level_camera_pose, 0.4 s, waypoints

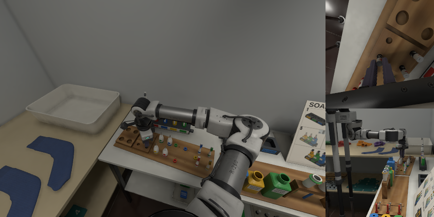R -82 565 403, 0 100 0, -35 0 94, 13. Base. Camera 1426, 0 65 76, 100 0 0
R479641351500600500465500594013 B500500500

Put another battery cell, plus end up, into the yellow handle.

R480638351500600500465500594000
